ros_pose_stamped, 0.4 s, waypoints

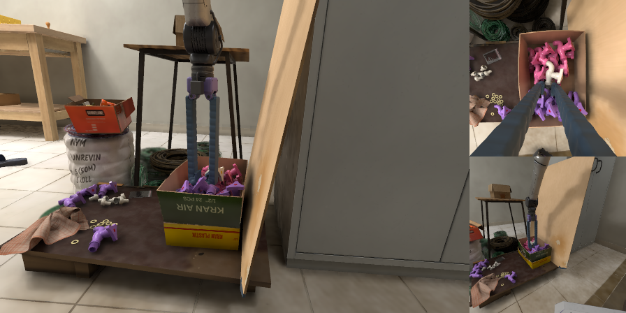R 557 -666 255, -1 -1 -100, -84 -54 1, 22. Camera -67 -225 560, 71 -65 -29, -67 -74 4
pose: {position: {x: 0.5566, y: -0.6657, z: 0.2545}, orientation: {x: 0.877, y: -0.480, z: -0.003, w: 0.005}}
gripper: {position: 0.0223}

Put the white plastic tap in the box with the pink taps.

pose: {position: {x: 0.5565, y: -0.6652, z: 0.2579}, orientation: {x: 0.878, y: -0.479, z: -0.003, w: 0.005}}
gripper: {position: 0.0128}
